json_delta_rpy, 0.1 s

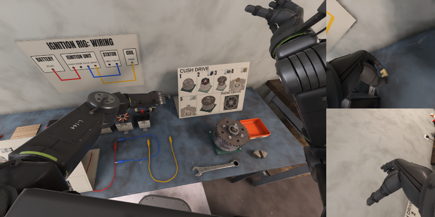R 541 -183 587, 77 61 17, 61 -79 4, 81, tips 13 -10 103, 18 89 104, 3 90 105, -11 90 102, -24 88 86. L 635 151 22, 0 0 -100, -67 -75 0, 17, tips 13 -19 104, 13 -61 106, 5 -36 62, -9 -34 55, -18 -33 50. Base. Camera 130 8 675, 62 8 -78, 12 -99 0

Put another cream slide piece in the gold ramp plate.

{}
